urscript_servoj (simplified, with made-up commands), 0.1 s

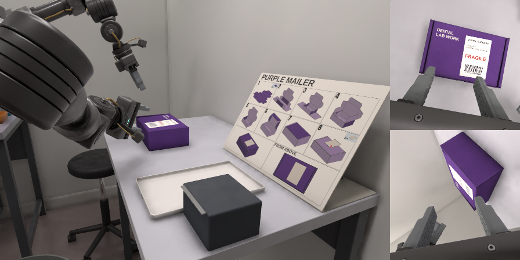R joints 74 56 -120 131 28 -25 -13, 490 -139 134, 65 71 -27, -40 2 -92, 60. L joints 118 9 -110 112 -70 -4 10, 536 66 211, 41 -2 -91, -3 -100 1, 60. Torso joints 701. Base. Camera 339 -894 330, 39 87 -29, 92 -40 0
right: servoj([1.2887, 0.9828, -2.0999, 2.2859, 0.4860, -0.4397, -0.2304])
right: rq_move(117)
left: servoj([2.0551, 0.1515, -1.9187, 1.9491, -1.2158, -0.0664, 0.1777])
left: rq_move(115)
set_torso([0.701])
set_base([0.000, 0.000, 0.0000])

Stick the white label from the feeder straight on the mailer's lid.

right: servoj([1.3292, 1.0231, -2.1054, 2.2802, 0.4318, -0.3854, -0.1820])
left: servoj([2.0542, 0.1512, -1.9204, 1.9443, -1.2168, -0.0609, 0.1732])
set_base([0.000, 0.000, -0.0001])
